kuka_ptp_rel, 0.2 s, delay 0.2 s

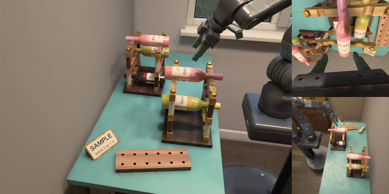R joints -30 1 113 -30 52 40, 431 49 362, 45 -20 -87, -4 97 -24, 71. Torso joints 485. Base. Camera 452 985 757, 15 -82 -55, -98 -19 1

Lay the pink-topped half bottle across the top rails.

END
